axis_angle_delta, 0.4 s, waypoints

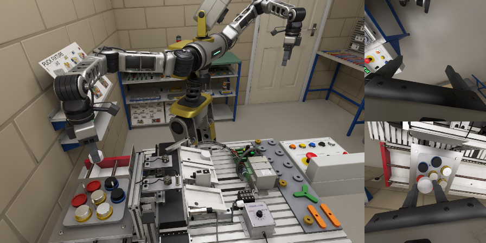R 39 -697 1090, 1 1 -100, 86 -51 0, 36. L 396 244 1162, 0 0 -100, 0 100 0, 110. Base. Camera 520 -954 1485, -47 71 -53, 85 53 -4

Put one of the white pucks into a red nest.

right position: -4.2 -1.7 -7.7; rotation: -0.09 0.06 0.99 2.4; gripper: 2.8
left position: 0.0 0.0 0.0
base: 0.0 0.0 0.0
